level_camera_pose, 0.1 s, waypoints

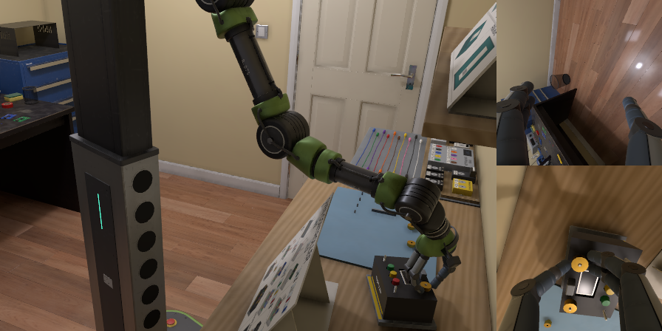R 436 671 857, -1 100 0, -98 -1 -21, 25, tips 0 -21 145, 12 20 146, -12 21 147. L -614 703 1833, 5 74 67, -11 67 -73, 126, tips 0 75 145, 12 -74 147, -12 -74 147. Base. Camera 1620, 1 41 91, 100 -3 0
R609668464499600500402499479025t500500500i500500500m500500500 L347676708505574567489567427126t500500500i500500500m500500500 B500500500

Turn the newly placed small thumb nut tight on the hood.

R609668464500600500426500432026t500501500m500501500 L347676708505574567488567427126
